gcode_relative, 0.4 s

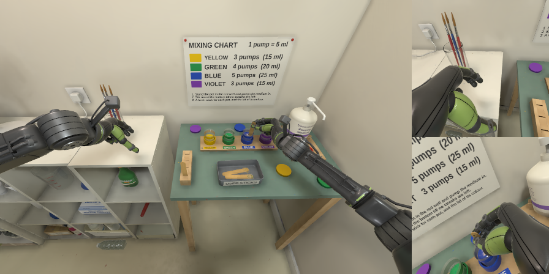R 671 -212 119, 58 70 -42, 79 -61 7, 0, tips 15 41 124, 23 53 125, 6 53 125, -10 43 55, -22 42 50. L 499 246 194, 23 -40 -89, -86 -51 0, 80, tips 15 1 124, 24 -94 125, 6 -94 125, -10 -40 66, -21 -39 60. Base. Head 0 43. Camera 105 0 577, 73 0 -68, 0 -100 0

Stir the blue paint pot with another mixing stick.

T1 G91 G1 X4.7 Y16.2 Z-0.2
T2 G91 G1 X0.7 Y0.3 Z-0.4 A0.0 B0.0 C0.0 S79.7
